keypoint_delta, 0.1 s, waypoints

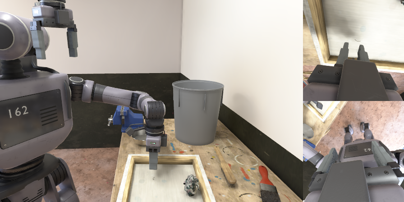R -270 33 631, 0 100 0, -53 0 -85, 94. L 7 434 700, -2 100 1, -9 1 -100, 28. Camera 494, 0 27 96, 100 0 0

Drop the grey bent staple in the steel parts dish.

R500500500 L502508494500500498500500498
